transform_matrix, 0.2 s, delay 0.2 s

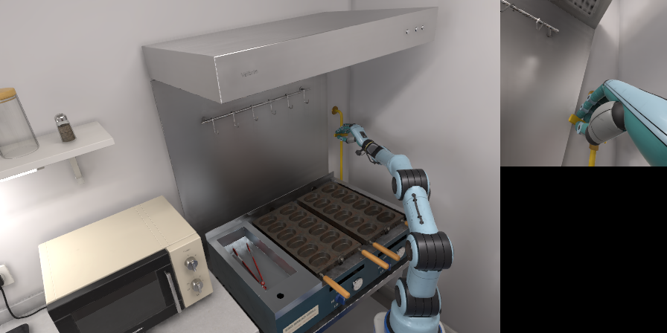R 1039 239 1140, 60 73 -33, 42 6 90, 6, tips 19 47 146, 25 70 149, 5 70 149, -15 69 144, -33 67 130. Camera -684 300 1862, 86 23 -45, 19 -97 -12
matrix: -0.678 0.421 0.602 1.039 0.683 0.060 0.728 0.239 0.270 0.905 -0.329 1.140; gripper: 0.006; thumb: 0.019 0.047 0.146; index: 0.025 0.070 0.149; middle: 0.005 0.070 0.149; ring: -0.015 0.069 0.144; little: -0.033 0.067 0.130

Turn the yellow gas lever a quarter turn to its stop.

matrix: -0.709 0.229 0.667 1.039 0.705 0.252 0.664 0.245 -0.016 0.940 -0.340 1.117; gripper: 0.000; thumb: 0.019 0.052 0.145; index: 0.024 0.064 0.147; middle: 0.005 0.067 0.147; ring: -0.014 0.068 0.144; little: -0.032 0.068 0.130
